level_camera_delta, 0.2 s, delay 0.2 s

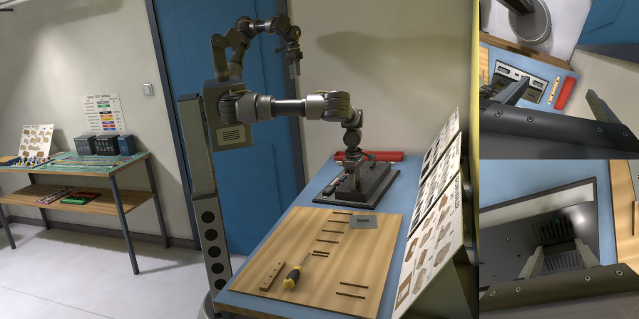R 404 668 1570, 0 100 0, -57 0 -82, 60. L 260 229 2064, 0 100 0, 37 0 93, 110. Base. Camera 738, -4 30 95, 99 15 0

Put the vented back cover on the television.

R501500499500500500515 L500500500 B500500500
